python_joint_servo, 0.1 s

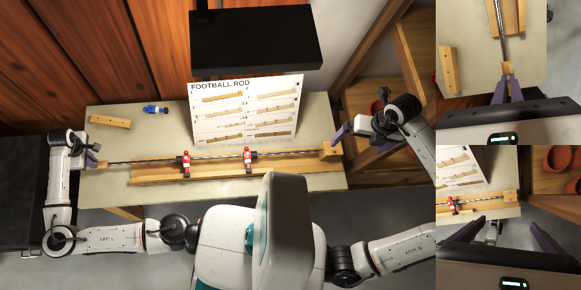R joints 149 43 -123 93 -50 100 -139, 414 -258 303, 0 0 -100, 0 -100 0, 128. L joints 79 110 -74 94 -86 96 -91, 247 637 91, -1 0 -100, -97 -25 1, 11. Torso joints 213. Base. Camera 9 108 1216, 33 6 -94, 19 -98 0
right.servo_j([2.598, 0.749, -2.145, 1.620, -0.868, 1.747, -2.423])
right.gripper.move(0.128)
left.servo_j([1.371, 1.913, -1.284, 1.637, -1.499, 1.675, -1.580])
left.gripper.move(0.011)
torso.move(0.213)
base.move(0.000, 0.000, 0.000)

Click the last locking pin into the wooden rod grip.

left.servo_j([1.372, 1.912, -1.282, 1.636, -1.499, 1.677, -1.579])
left.gripper.move(0.051)
